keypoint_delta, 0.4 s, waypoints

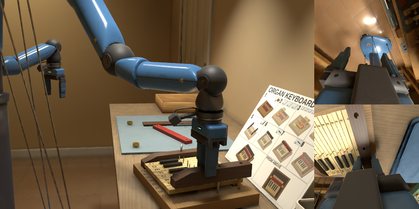R 132 342 821, 0 100 0, 36 0 -93, 29. L -481 315 1632, 0 100 0, 82 0 -58, 94. Base. Camera 1300, 0 21 98, 100 -2 0

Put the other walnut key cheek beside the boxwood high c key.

R500509500511500473490500527 L500500500 B500500500
